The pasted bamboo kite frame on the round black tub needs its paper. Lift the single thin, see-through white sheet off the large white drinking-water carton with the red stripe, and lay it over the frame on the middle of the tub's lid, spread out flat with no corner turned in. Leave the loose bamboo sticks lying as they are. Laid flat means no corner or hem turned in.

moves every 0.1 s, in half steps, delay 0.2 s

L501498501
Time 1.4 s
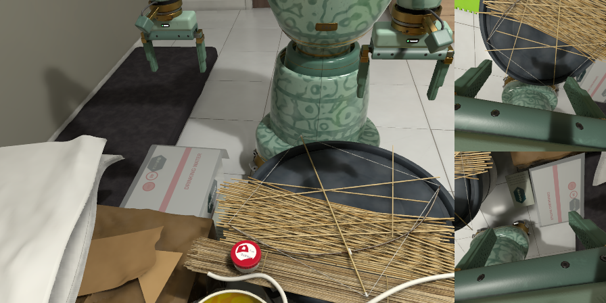C540 R463597444499600500402500519110e435496492 L570593393500600499402500519110e638542416

hold
R496500498497500500500
R490504498495500497500
R483510493492502494500
R476518492488502492500e474538537
R469524493485502492500e468552551 L500500500
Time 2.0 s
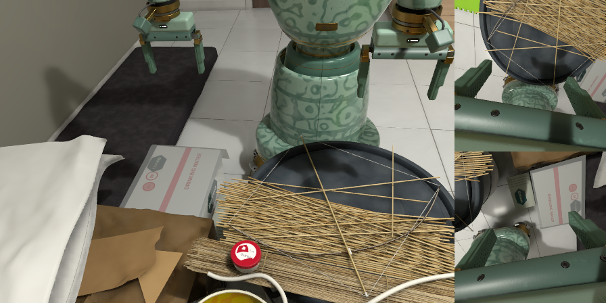C540 R460599442502600496402502519110e433498495 L570593393500600499402500519110e638541416

R462528494482504492500e469560558
R458534495479504492500e471570564
R456544499478506493500e475580571
R454552506476506494500e483588577
R455562513478508496500e491598583
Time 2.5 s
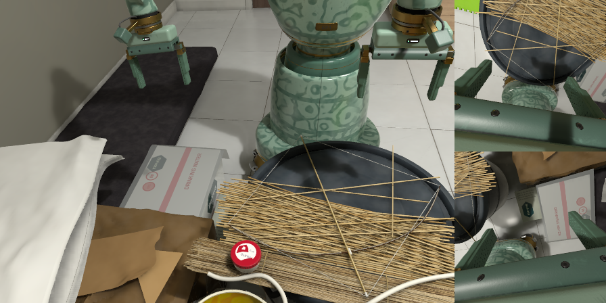C540 R450607441509597479403513521110e425515510 L570593393500600499402500519110e638541416

R459570521479508497500e503606587
R460582536483508499500
R454604557490508507500e530610584
R457626581499508514500e541606579
R475636595506504516500e552602569
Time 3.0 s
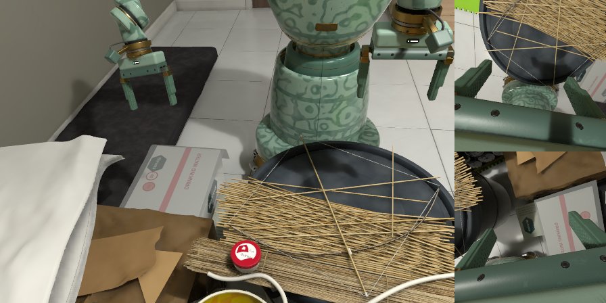C540 R438629449508593463405518525110e427543533 L570593393500600499402500519110e638542416

R497636602511500515500e560596564
R520628603512498513500e566588556
R539618597512496511500e570580548
R551602583512494508500e567568539
R556586571512492505500e564558529
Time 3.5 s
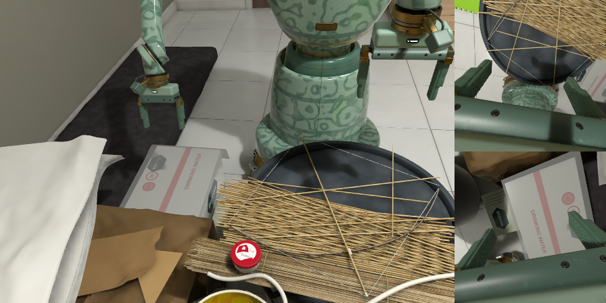C540 R439664475497596471404505526110e443568549 L570593393500600499402500519110e638542416

R555570558511492503500
R549552545507494502500
R539536532506496500500
R524520521504496502500
R511508509
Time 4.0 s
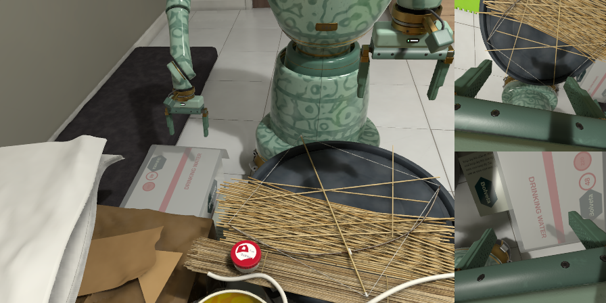C540 R451681488496598478402501520110e455578554 L570593393500600499402500519110e638542416

R503500503500500500500
hold
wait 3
R500504500 L500502500e500494497
R500516503501500499500e496512496 L500518500e502488490
R501530504e492522491 L500534500e504492483
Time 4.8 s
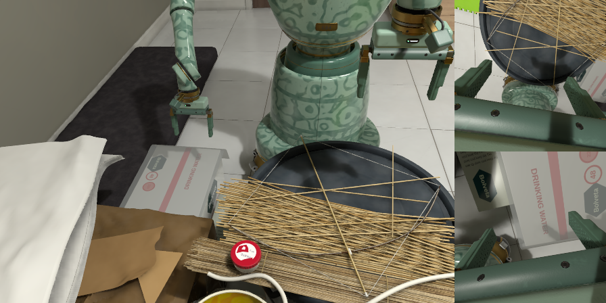C540 R454683490496598480402500519110e457580554 L570593393500600499402500519110e638541416

R501538501e491528490 L500542500e504502480
R500534497e489528491 L500532500e504502480
R500522497499500501500e490518492 L501516501e502492485
Le500484494
R500498500 L500494503
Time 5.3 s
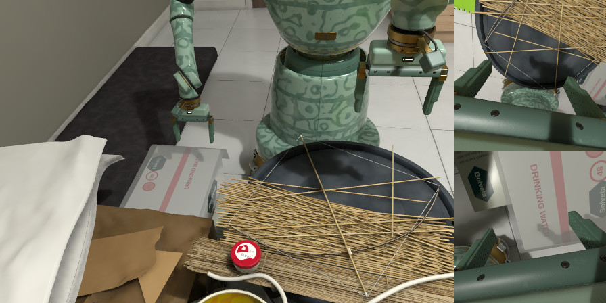C540 R454692490496598480402500519110e455586552 L570602393500600499402501519110e639540411

hold
hold
hold
R499526501500500500488
R499556501500500500472
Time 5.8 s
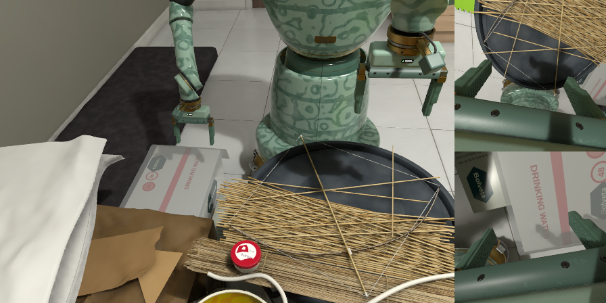C540 R454692490496598480402500519110e455586552 L570602393500600499402500519110e639539412

R499578501
R497586503499500499485
R497586503
R499580501
R500558503
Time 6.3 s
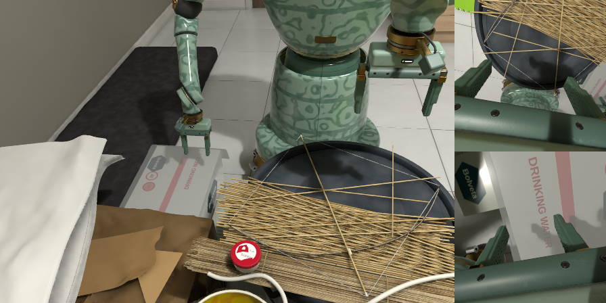C540 R453710490497598479402501519067e461598541 L570602393500600499402500519110e639539412

R500536503
R500524503
R499518501
R500510500
hold
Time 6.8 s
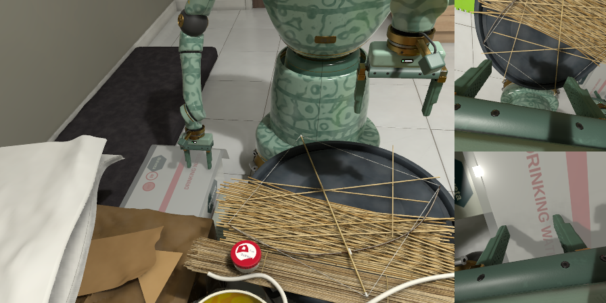C540 R453722491496598479402500519067e464603532 L570602393500600499402500519110e639539412

R506508500500500497497
hold
hold
hold
hold
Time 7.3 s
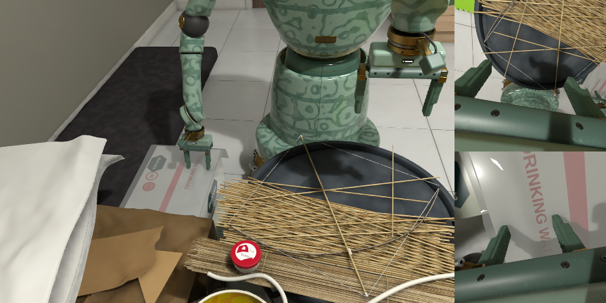C540 R452722491496598480402500519064e464603532 L570602393500600499402500519110e639539412

hold
R507508502499500499503
R507508502499500499492
R506506500500500497490
R506504500500500497490
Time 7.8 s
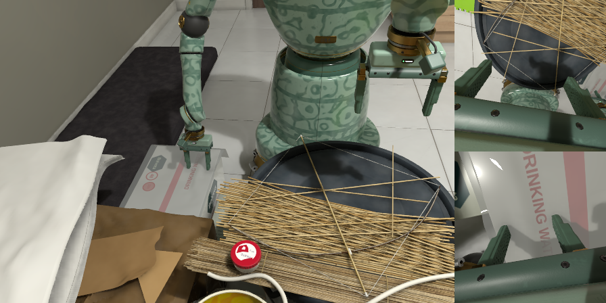C540 R452722491495598479402499519067e464603532 L570602393500600499402500519110e639539412

R506504500500500500490
R504504502500500500490
hold
R501504501499500499492
hold
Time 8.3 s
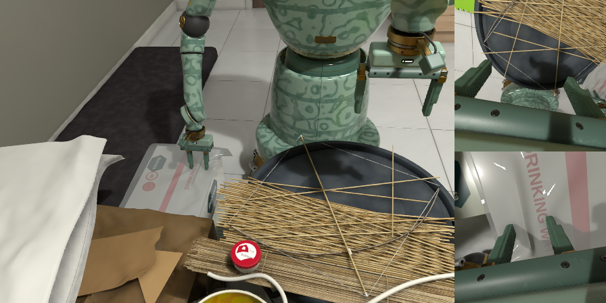C540 R453722491496598480402500519047e464603532 L570602393500600499402500519110e639539412

hold
hold
R503506500501500499491
hold
R503506500500500500491
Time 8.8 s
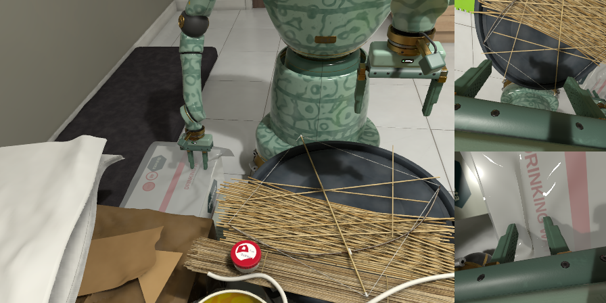C540 R453722491496598479402500519032e464603532 L570602393500600499402500519110e639539412

hold
R504506502500500500490
R504506502500500500490
R504506502501500499492
R503506500501500499494
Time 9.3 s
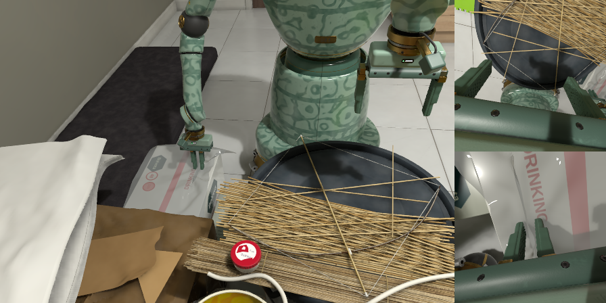C540 R452722491496598479402500519015e464603532 L570602393500600499402500519110e639539412

hold
hold
R501506501499500499495
hold
hold
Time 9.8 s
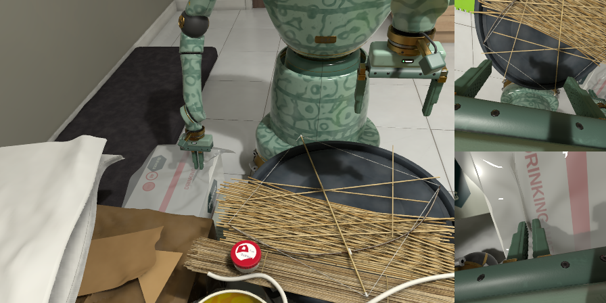C540 R453722491496598480402500519007e464603532 L570602393500600499402500519110e639539412

hold
hold
hold
hold
hold
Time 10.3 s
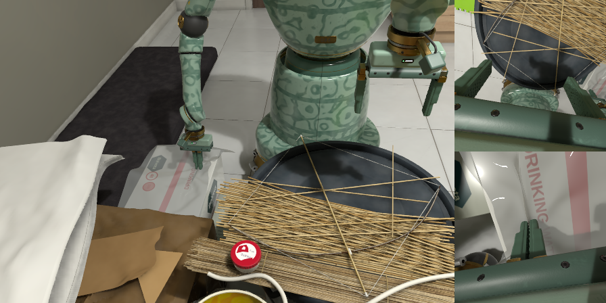C540 R453722491497598479402501519002e463603531 L570602393500600499402500519110e639539412

hold
hold
hold
hold
hold
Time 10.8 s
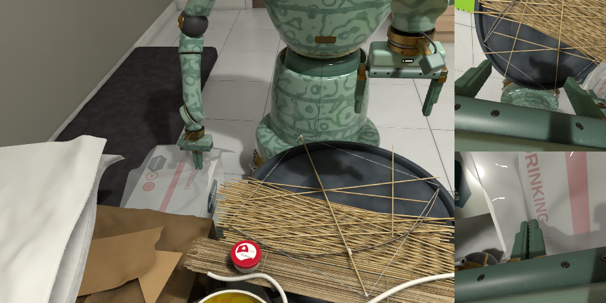C540 R453722491497598479402501519002e463603532 L570602393500600499402500519110e639539412

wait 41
R503502500 L504498502
R501482499 L527498500
R500454497 L554498497
R497430494 L580498496
R498422491 L594498496
R497418484 L602498497
